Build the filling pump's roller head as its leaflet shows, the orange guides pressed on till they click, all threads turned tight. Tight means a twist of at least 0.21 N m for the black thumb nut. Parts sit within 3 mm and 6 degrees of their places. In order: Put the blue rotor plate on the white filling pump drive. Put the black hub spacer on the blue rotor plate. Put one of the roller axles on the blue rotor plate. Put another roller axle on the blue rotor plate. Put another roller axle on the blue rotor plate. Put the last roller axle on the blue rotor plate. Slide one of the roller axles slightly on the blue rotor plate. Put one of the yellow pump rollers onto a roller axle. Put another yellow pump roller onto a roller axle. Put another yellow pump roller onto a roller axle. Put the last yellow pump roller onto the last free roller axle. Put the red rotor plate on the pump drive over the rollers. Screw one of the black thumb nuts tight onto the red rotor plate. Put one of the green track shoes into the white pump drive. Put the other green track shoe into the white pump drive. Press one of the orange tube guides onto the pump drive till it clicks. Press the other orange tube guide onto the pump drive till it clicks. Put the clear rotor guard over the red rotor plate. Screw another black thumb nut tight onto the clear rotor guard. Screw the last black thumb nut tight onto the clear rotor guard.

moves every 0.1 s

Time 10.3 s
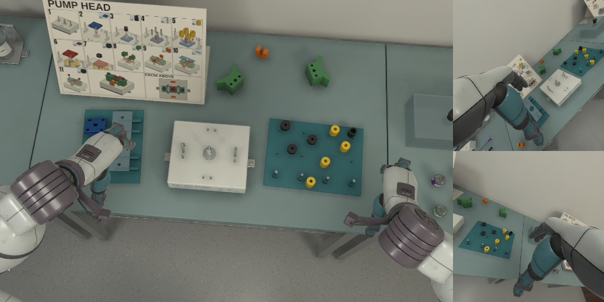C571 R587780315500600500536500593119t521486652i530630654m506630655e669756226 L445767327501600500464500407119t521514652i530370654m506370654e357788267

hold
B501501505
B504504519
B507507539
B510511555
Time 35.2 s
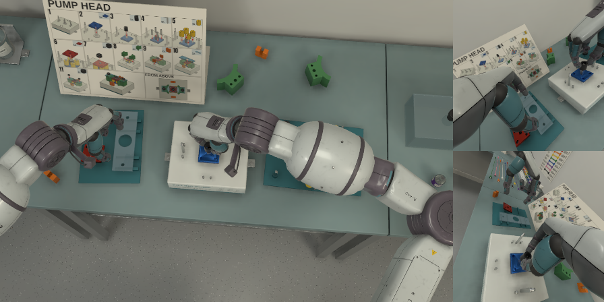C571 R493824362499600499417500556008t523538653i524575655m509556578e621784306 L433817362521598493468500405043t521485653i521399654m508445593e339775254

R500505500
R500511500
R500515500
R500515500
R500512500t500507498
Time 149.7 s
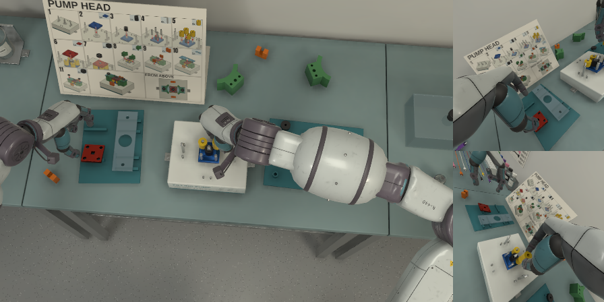C571 R497811360501600499441501581007t522539653i523577655m509555579e623757298 L414816364521598493468500405043t521485653i521399654m508445593e336781247

R465514491500493501500
R477519494500494501500
R489520497500496500500
R496516499
R499510500500499501500
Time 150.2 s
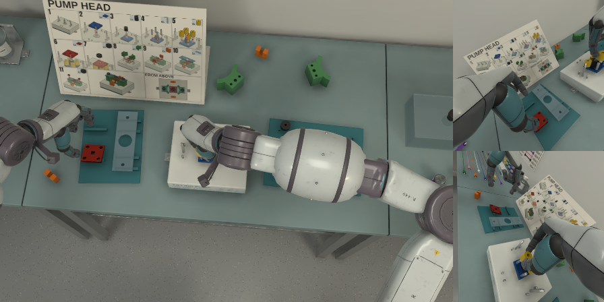C571 R488819358501600499435501576007t522539653i523577655m509555579e616761304 L414816364521598493468500405043t521485653i521399654m508445593e336781247

R500505500500499501500
hold
hold
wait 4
R501505500501500502500
R501511500502500503500
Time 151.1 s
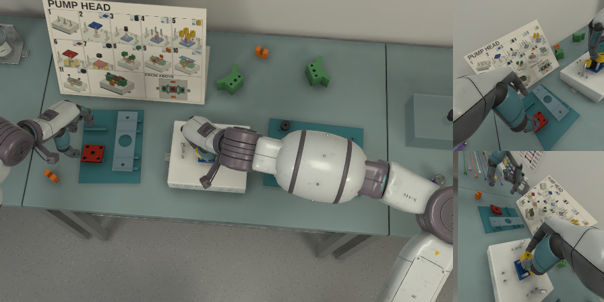C571 R488821358499600500435499576007t522539653i523577655m509555579e617763304 L414816364521598493468501405043t521485653i521399654m508445593e336781247

R501513500502500503500e506506498
R500510500e504504499
hold
hold
hold
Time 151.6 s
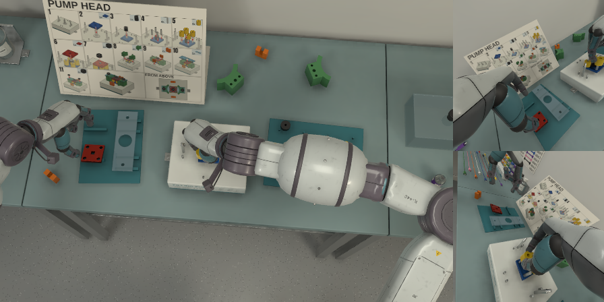C571 R488824358497600502435497576007t522539653i523577655m509555579e619765304 L414816364521598493468501405043t521485653i521399654m508445593e336781247

hold
R500506500
R500511500
R500515500
R500514500
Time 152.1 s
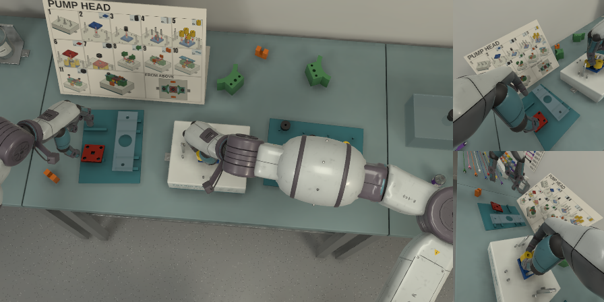C571 R488828358497600502435497576007t522539653i523577655m509555579e619767304 L414816364521598493468501405043t521485653i521399654m508445593e336781247

R500513500
R500509500
R500504500
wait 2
Rt500504499i500496499
R500500500t500499500i500499500
Ri500501500
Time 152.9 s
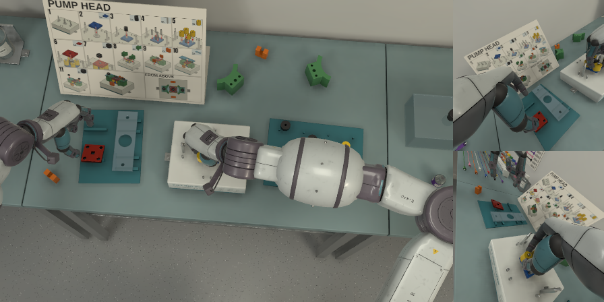C571 R488831358497600502435497576008t521538653i523577655m509555579e619770305 L414816364521598493468501405043t521485653i521399654m508445593e336781247

hold
Rt500499500i500501500
Ri500501500
Rt500495500i499505500m500500501
Rt500494500i499507500m500500502
Rt500495500i499505500m500499509
Rt500498500m500498510
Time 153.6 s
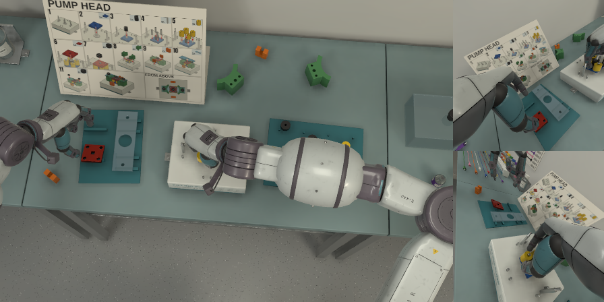C571 R488831358497600502435497576018t521532653i522585655m509554584e619770305 L414816364521598493468501405043t521485653i521399654m508445593e336781247

Rm500499509
Rm499500506
hold
hold
Rm500501501
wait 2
R500491500t500499500e500492498
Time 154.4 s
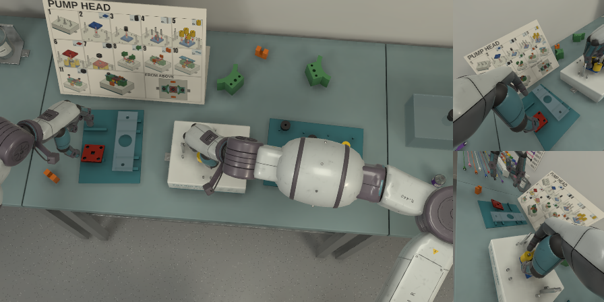C571 R488831358497600502435497576018t521531653i522585655m508554592e619770305 L414816364521598493468501405043t521485653i521399654m508445593e336781247

R501480500500501500500e500485496
R504470500500503500500
R509467500500504500500
R520469502500506500500
R532476504500507500500e520488482
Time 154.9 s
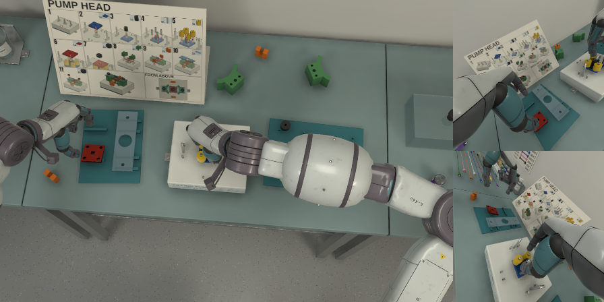C571 R492818358497600502439496579019t521531653i522585655m508555592e621762301 L414816364521598493468501405043t521485653i521399654m508445593e336781247

R545485506499509500500e528493477
R556493507499511499500e534499473
R562502507499513499500e535504471
R562507507500514499500e535507470
R561512507499514499500e533508470
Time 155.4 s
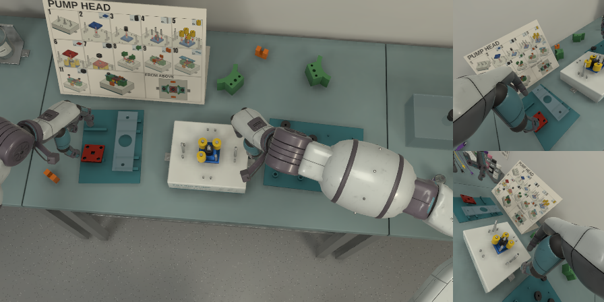C571 R516815361497600502454497589019t521531653i522585655m508555592e638762288 L414816364521598493468501405043t521485653i521399654m508445593e336781247

R561513507499515499500
R561514507499515499500
R560514507500515499500e525511472
R560515508500515499500e524509471
R561514507499515499500
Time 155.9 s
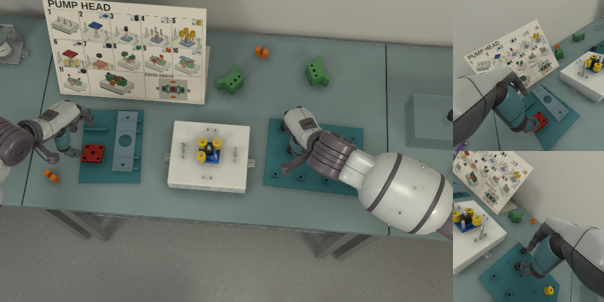C571 R550822365498600502480498598019t521531653i522585655m508555592e653768272 L414816364521598493468501405043t521485653i521399654m508445593e336781247

R561514507499514499500
R561514507499513499500e518512474
R559514507499513499500e516509475
R555513507500511499500e514510477
R547511506500509499500e511508481
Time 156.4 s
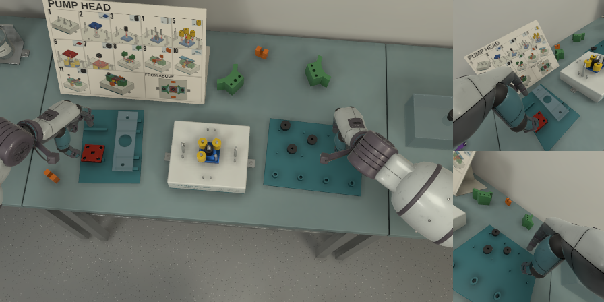C571 R580829368499600500503500600019t521531653i522585655m508555592e662775259 L414816364521598493468501405043t521485653i521399654m508445593e336781247

R538510504500507499500
R527506503500505499500
R518504502
R509502501500501499500
hold
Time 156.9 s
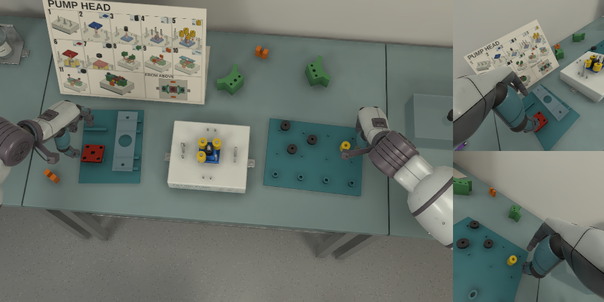C571 R593832370500600500511500599019t521531653i522585655m508555592e665777253 L414816364521598493468501405043t521485653i521399654m508445593e336781247

hold
hold
hold
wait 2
R496506501
R491514502
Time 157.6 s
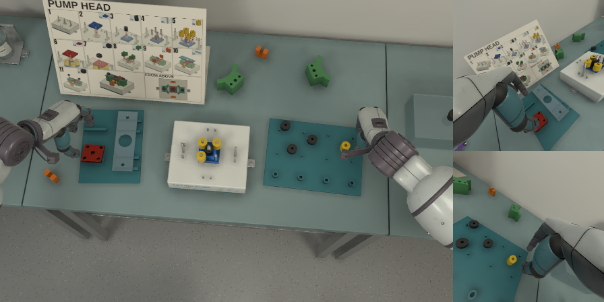C571 R594833370500600500511500599019t521531653i522585655m508555592e665777254 L414816364521598493468501405043t521485653i521399654m508445593e336781247

R488523502
R489527502
R492526501e498505506
R495522500
R498515500
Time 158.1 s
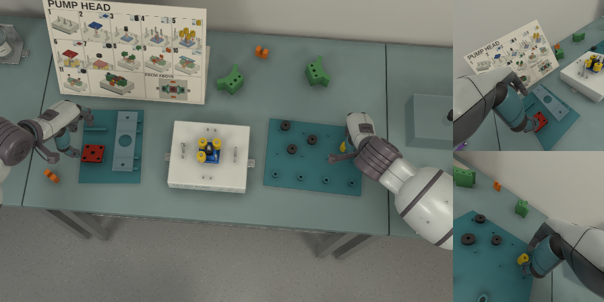C571 R588845371500600500511500599019t521531653i522585655m508555592e663780258 L414816364521598493468501405043t521485653i521399654m508445593e336781247

R500511500
R500505500
R500502500
hold
hold
Rt501505500i501494500
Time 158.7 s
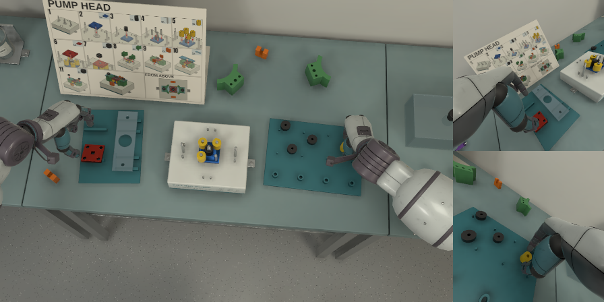C571 R588848371500600500511500599019t521531653i522585655m508555592e663782258 L414816364521598493468501405043t521485653i521399654m508445593e336781247

Rt501506500i501493500
Rt500506500i501493500
Rt500505500i501493500
Rt500505500i501493500
Rt500501499i500497499
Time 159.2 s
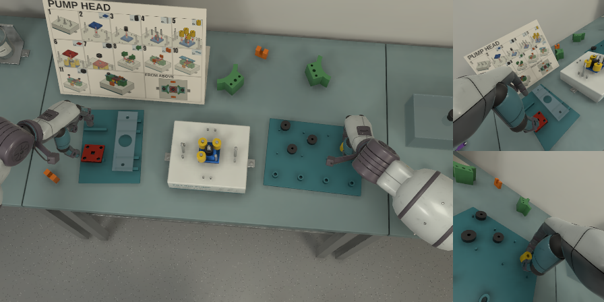C571 R588848371500600500511500599009t521537654i524577656m508555593e663782258 L414816364521598493468501405043t521485653i521399654m508445593e336781247

Rt500504498i500495498m500500499
Rt501508497i501492497m500499496
Rt501510498
Rt501509498i501492498m500500496
Rm500500496
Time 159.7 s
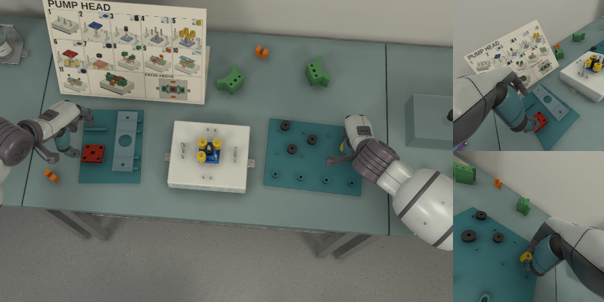C571 R588848371500600500511500599007t521538653i524575655m508554589e663782258 L414816364521598493468501405043t521485653i521399654m508445593e336781247

Rm500500496
Rm500500496
R500495500
R499486500500501500500m500500496
R493476499500503500500
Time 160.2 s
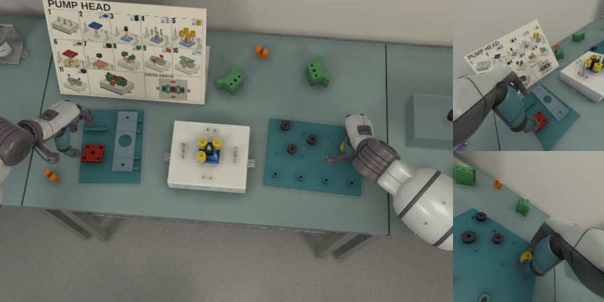C571 R588846371500600500511500599007t521538653i524575655m509554583e663781258 L414816364521598493468501405043t521485653i521399654m508445593e336781247

R482469497500505500500m500500496e493485510
R468467495500507500500e487478518
R454468493500510500500m500501498
R445473491499512499500
R440473492499513499500e466473543
